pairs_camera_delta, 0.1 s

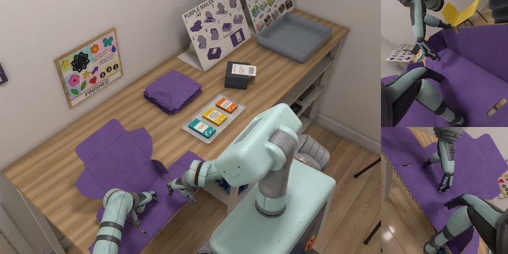R -30 249 1309, 17 68 71, -86 -26 45, 81, tips 12 -12 103, 17 88 105, 3 90 105. L -159 295 1314, -3 64 77, -62 59 -52, 81, tips 13 10 102, 18 -88 105, 3 -91 105. Base. Camera 1974, 0 -68 -73

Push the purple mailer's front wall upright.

R: position x=-7 y=-2 z=+6 rotation rx=-6.0 ry=+5.1 rz=-4.8 thumb thumb_x=+0 thumb_y=+2 thumb_z=+1 index index_x=+0 index_y=+1 index_z=+0 middle middle_x=+0 middle_y=+1 middle_z=+0 | L: position x=-1 y=+8 z=+6 rotation rx=+0.0 ry=+0.4 rz=-0.2 grip=-9 thumb thumb_x=+1 thumb_y=-4 thumb_z=+1 index index_x=+0 index_y=-1 index_z=+0 middle middle_x=+1 middle_y=+10 middle_z=+2
